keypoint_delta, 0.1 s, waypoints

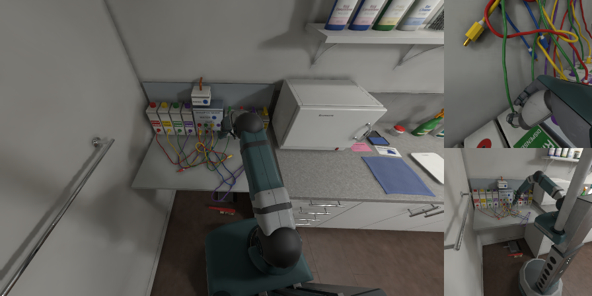R 45 755 768, 48 64 60, -81 59 3, 12, tips 15 27 124, 15 66 126, 7 44 74. Base. Head -10 49. Camera 1661, 0 76 65, 100 0 0

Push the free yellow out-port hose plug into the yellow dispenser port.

R490485492493503502500497501t500500500i500500500m500500500 B500500500 E499500
